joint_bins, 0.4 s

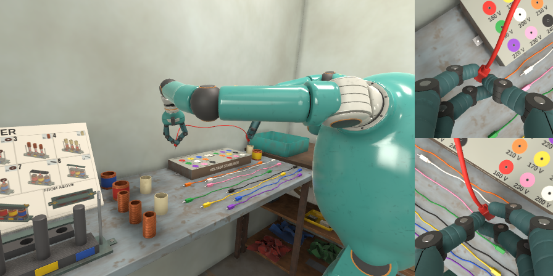R joints 103 57 -93 97 101 -54 115, 526 -90 185, 21 31 -93, 57 -81 -14, 0, tips 0 -7 144, 12 13 146, -12 -1 143. L joints 77 58 -54 64 -85 78 -108, 623 288 184, 23 -31 -92, -62 -78 11, 0, tips 0 6 143, 12 -13 147, -12 5 141. Torso joints 483. Base. Camera -166 860 411, 71 -67 -21, -68 -73 5

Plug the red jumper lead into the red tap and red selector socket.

103 120 137 105 120 173 136 0 128 129 128 128 127 128 128 126 128 129 87 137 78 135 94 136 0 128 128 128 128 128 128 128 128 128 128 128 128 128
